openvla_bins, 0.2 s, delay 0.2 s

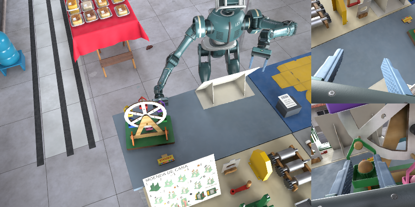R 44 69 1804, 12 80 -58, -99 14 0, 37. L 625 -220 1621, -24 96 15, -91 -27 31, 68. Base. Camera 1631, -9 -60 -79

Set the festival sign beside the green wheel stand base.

128 127 125 136 129 129 75 128 128 128 128 128 128 157 128 128 128
